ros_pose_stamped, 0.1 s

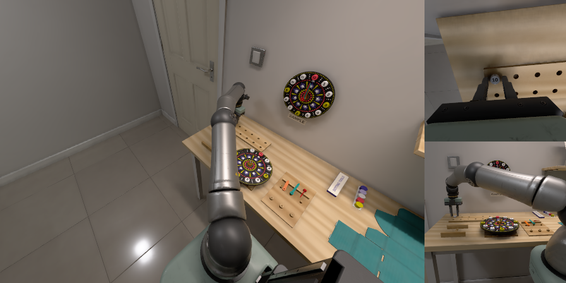R 513 -548 32, 0 0 -100, -100 -2 0, 31. Base. Camera -7 97 672, 53 -46 -72, -66 -76 0
pose: {position: {x: 0.5129, y: -0.5481, z: 0.0321}, orientation: {x: -0.713, y: 0.701, z: -0.001, w: 0.001}}
gripper: {position: 0.0309}
base: {forward: 0.0000, left: 0.0000, turn_left: 0.000}

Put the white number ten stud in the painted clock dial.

pose: {position: {x: 0.5130, y: -0.5481, z: 0.0270}, orientation: {x: -0.713, y: 0.702, z: 0.000, w: 0.000}}
